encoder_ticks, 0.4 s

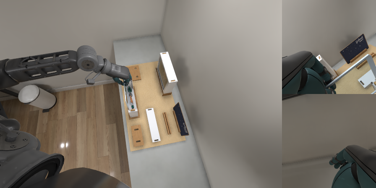R joints 100 3 0 118 0 -71 1, 303 -250 1199, 93 -5 36, -36 0 93, 96, tips 15 -12 123, 21 106 124, 4 106 125, -13 107 122. L joints 23 80 -37 128 86 -47 -18, 411 237 360, 1 -5 -100, -55 83 -5, 0, tips 16 -39 124, 22 -52 125, 4 -52 125, -12 -51 122. Torso joints 705. Base. Head 29 68. Camera 209 27 914, 32 18 -93, 48 -88 0
3191,2081,2046,3392,2045,1246,2055,96,15,-12,123,21,106,124,4,106,125,-13,107,122,2310,2956,1622,3507,3027,1517,1848,0,16,-39,124,22,-52,125,4,-52,125,-12,-51,122,705,0,0,2048,2377,2827

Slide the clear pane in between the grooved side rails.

3191,2081,2046,3392,2044,1246,2055,96,15,-12,123,21,106,124,4,106,125,-13,107,122,2286,2956,1608,3488,3020,1547,1822,0,16,-53,119,21,-42,121,4,-48,123,-13,-49,120,706,0,0,2048,2377,2827
